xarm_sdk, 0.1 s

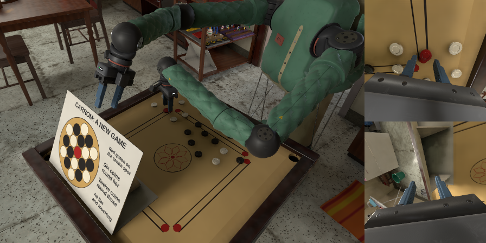R 1036 223 308, 46 20 -87, -80 -34 -50, 50. L 745 -32 29, 1 0 -100, 11 -99 0, 42. Base. Camera 1083 918 819, -30 -69 -66, -92 38 2
right.set_servo_cartesian([1036.1, 223.4, 307.7, -150.0, -0.1, -66.8])
right.set_gripper_position(384)
left.set_servo_cartesian([744.9, -32.4, 29.0, -179.9, -0.4, 6.1])
left.set_gripper_position(328)
base.move(0.0, 0.0, 0.0)

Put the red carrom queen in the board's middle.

right.set_servo_cartesian([1036.2, 223.5, 307.6, -150.0, 0.0, -66.8])
left.set_servo_cartesian([747.0, -32.2, 26.1, -179.9, -0.4, 6.1])
base.move(0.0, 0.2, 0.0)
